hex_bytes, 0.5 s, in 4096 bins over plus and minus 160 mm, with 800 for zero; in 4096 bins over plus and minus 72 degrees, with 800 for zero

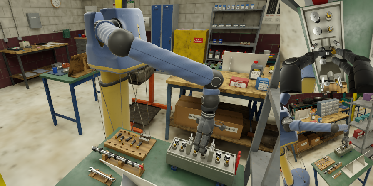R 314 628 730, 1 100 0, -64 1 -77, 46, tips 0 -35 176, 15 37 178, -15 30 177. Camera 763, -1 41 91, 100 2 0

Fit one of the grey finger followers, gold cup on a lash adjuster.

8007FF800800800800A4480076D8148008C88198008427FF
